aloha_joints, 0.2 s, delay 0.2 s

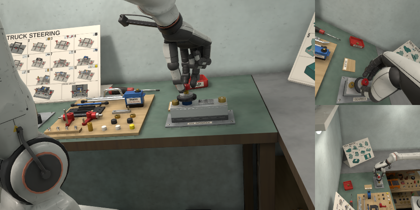R joints 27 -11 120 4 39 -32, 534 -180 117, 2 -1 -100, 97 -23 3, 28, tips 21 42 177, 34 91 178, 9 91 178, -14 57 88, -31 57 79. Torso joints 409. Base. Camera -377 -433 400, 88 33 -34, 31 -94 -11
[0.463, -0.190, 2.098, 0.071, 0.682, -0.565, 0.21, 0.021, 0.042, 0.177, 0.034, 0.091, 0.178, 0.009, 0.091, 0.178, -0.014, 0.057, 0.088, -0.031, 0.057, 0.079, 0.409, 0.000, 0.000, 0.000]

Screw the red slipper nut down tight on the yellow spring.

[0.565, -0.112, 2.015, 0.339, 0.900, -1.232, 0.21, 0.021, 0.042, 0.177, 0.034, 0.091, 0.178, 0.009, 0.091, 0.178, -0.014, 0.057, 0.094, -0.030, 0.057, 0.082, 0.409, 0.000, 0.000, 0.000]
